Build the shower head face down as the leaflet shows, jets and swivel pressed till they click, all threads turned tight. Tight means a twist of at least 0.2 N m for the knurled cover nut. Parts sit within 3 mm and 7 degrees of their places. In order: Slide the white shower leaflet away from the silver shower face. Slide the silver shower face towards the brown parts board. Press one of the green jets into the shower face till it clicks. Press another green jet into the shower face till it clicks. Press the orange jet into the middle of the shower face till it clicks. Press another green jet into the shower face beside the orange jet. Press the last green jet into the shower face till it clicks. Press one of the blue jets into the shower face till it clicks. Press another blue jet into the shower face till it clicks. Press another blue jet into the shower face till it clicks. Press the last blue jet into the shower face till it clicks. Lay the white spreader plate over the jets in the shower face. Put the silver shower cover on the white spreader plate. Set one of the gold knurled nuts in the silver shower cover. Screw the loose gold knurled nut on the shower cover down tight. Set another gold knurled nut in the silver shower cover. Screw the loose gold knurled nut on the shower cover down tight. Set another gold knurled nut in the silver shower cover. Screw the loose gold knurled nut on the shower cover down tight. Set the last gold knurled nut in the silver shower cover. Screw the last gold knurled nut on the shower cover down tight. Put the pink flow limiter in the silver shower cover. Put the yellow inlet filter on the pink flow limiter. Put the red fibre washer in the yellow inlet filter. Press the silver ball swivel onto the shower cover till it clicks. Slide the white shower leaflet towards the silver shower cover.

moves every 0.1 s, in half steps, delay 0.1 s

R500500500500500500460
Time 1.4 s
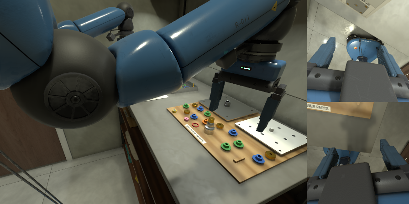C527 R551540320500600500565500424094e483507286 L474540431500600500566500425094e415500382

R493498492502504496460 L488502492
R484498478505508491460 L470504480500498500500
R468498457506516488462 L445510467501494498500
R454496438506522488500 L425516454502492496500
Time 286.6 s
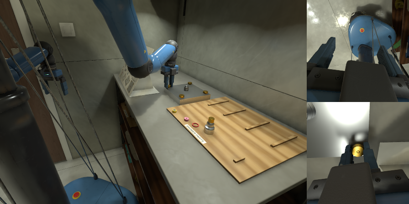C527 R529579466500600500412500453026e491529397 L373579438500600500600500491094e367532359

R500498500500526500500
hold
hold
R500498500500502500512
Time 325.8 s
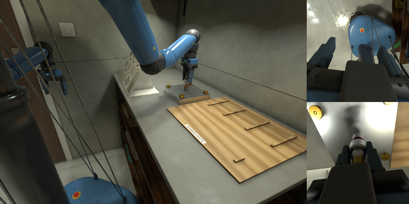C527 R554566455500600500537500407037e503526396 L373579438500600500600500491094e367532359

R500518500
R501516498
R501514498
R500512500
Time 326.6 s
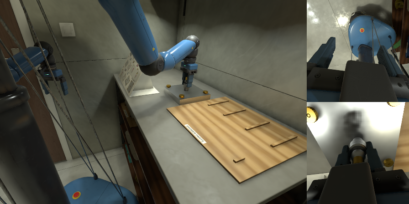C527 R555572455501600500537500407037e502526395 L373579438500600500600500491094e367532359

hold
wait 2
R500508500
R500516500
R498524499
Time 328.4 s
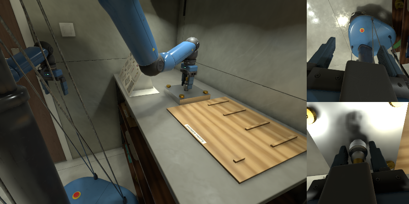C527 R555574455500600500537500407050e502526395 L373579438500600500600500491094e367532359

hold
R500498500
R500486500
R500472500
R498452499
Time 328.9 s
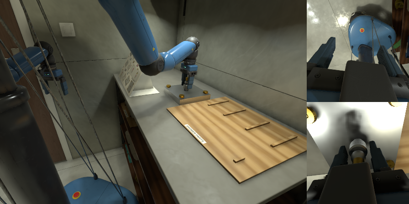C527 R555572455500600500537500407050e503526396 L373579438500600500600500491094e367532359

R500436500
R502430501505500496500
R499436502510498492500
R482458498517488496500
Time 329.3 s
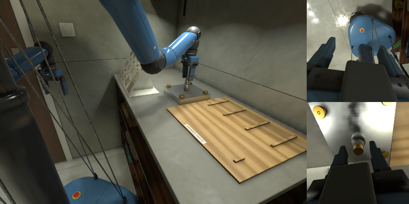C527 R555560455502600502537501407050e504525397 L373579438500600500600500491094e367532359

R464478497521478501500
R449486494526470504500
R440484493532462506500
R436480493537460505500
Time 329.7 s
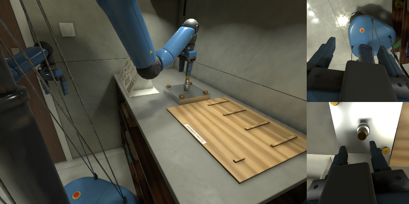C527 R548553455501598518550515415050e499530391 L373579438500600500600500491094e367532359

R435478495541460502500
R433478493544462502500
R433478493544462502500
R433476493541460502500
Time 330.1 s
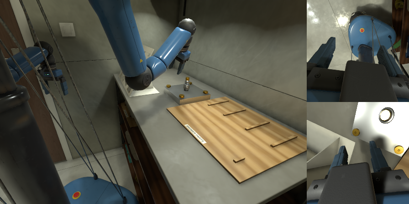C527 R531548453487586549574541447050e487537375 L373579438500600500600500491094e367532359

R434476492541460502500
R433476491544462502500
R431476490544462502500
R432474488542460501500
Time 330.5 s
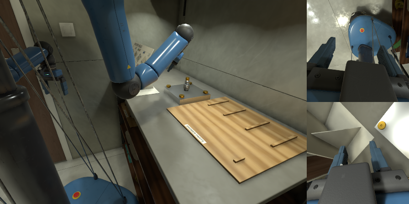C527 R518543451472570566584552482050e480539367 L373579438500600500600500491094e367532359

R433474486541462502500
R444478488535468501500
R459484491526476500500
R477492495513486501500
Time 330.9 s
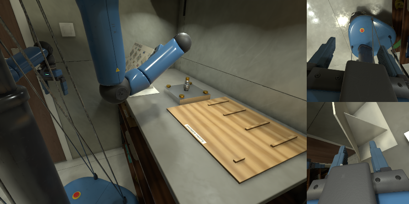C527 R504538448452548573583551521050e473540361 L373579438500600500600500491094e367532359

hold
hold
hold
R495500516
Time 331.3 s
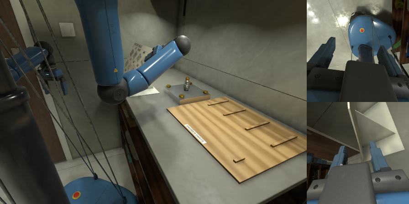C527 R501537448447543573581550529050e472540360 L373579438500600500600500491094e367532359

R488500535
R483500546
R482500550
R484500544
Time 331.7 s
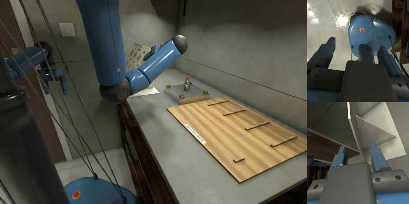C527 R499537454447543573581550529050e474540362 L373579438500600500600500491094e367532359

R488500535
R494500517
hold
hold
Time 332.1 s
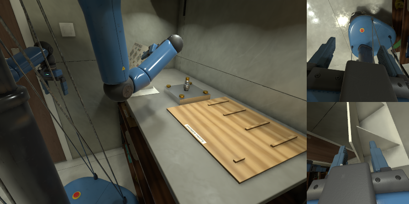C527 R496537462447544573581550529050e476539365 L373579438500600500600500491094e367532359

R500500500502500501460
R499500502502500501460
R500500500500500500460
hold
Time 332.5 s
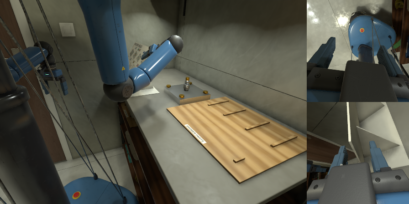C527 R496537462447543573581550530050e476540365 L373579438500600500600500491094e367532359

R498498499500500500460
R498498499500500500466
R500500500
hold
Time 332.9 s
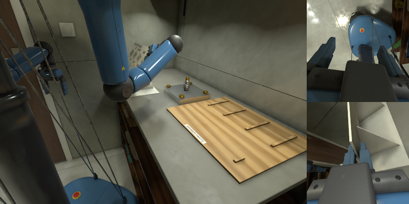C527 R496537462447543573581550529010e476540364 L373579438500600500600500491094e367532359

hold
hold
R504500490
R509500478
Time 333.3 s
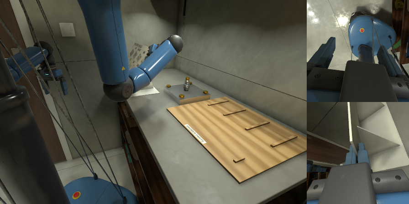C527 R496537461447543573581550530007e476540364 L373579438500600500600500491094e367532359

R513500464
R517500454
R519500451
R519500451
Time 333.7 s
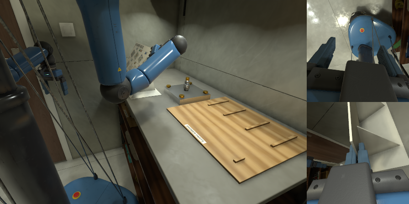C527 R500537452447543573581550529007e473540361 L373579438500600500600500491094e367532359

R516500456
R515500462
R512500474
R505500489
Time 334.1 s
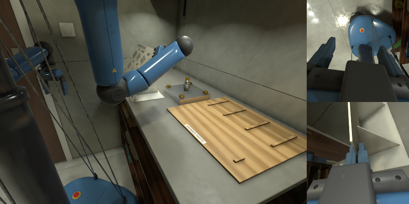C527 R503537444447543573581550529007e472540360 L373579438500600500600500491094e367532359

hold
hold
R500500500500500500533
hold
hold
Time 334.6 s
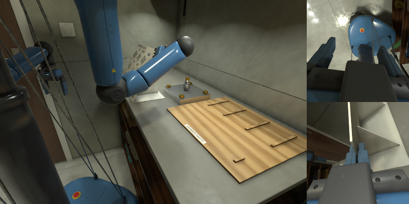C527 R503537443447543573581550529008e472540360 L373579438500600500600500491094e367532359

hold
hold
hold
R499500497
R504500486
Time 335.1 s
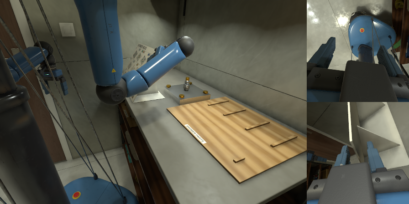C527 R503537443447543573581550529040e472540360 L373579438500600500600500491094e367532359

R511498471
R517498454
R521500445500500500540
R518500452500500500540
